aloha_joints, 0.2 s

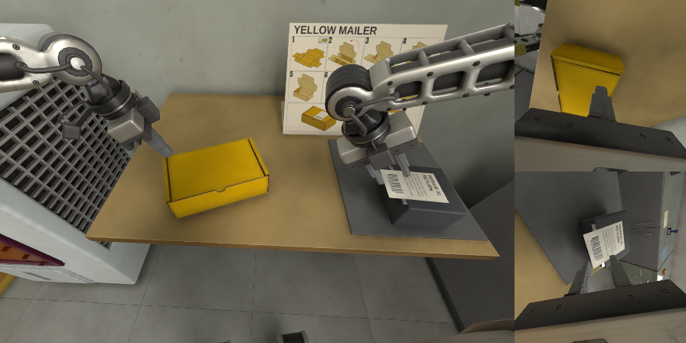R joints 110 42 -123 117 -89 107 -98, 350 -298 124, -16 -63 -76, -16 -75 65, 35. L joints 104 47 -110 101 -74 63 -28, 466 156 121, 7 -30 -95, 97 23 0, 0. Torso joints 454. Base. Head -6 50. Camera 117 -8 443, 64 -7 -77, -11 -99 0
[1.815, 0.828, -1.922, 1.771, -1.288, 1.093, -0.488, 0.00, 1.914, 0.737, -2.140, 2.043, -1.559, 1.862, -1.702, 0.32, 0.454, 0.000, 0.000, 0.000, -0.106, 0.873]

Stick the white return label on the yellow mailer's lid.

[1.814, 0.827, -1.922, 1.770, -1.288, 1.092, -0.488, 0.00, 1.916, 0.728, -2.157, 2.039, -1.561, 1.844, -1.699, 0.32, 0.454, 0.000, 0.000, 0.000, -0.107, 0.872]
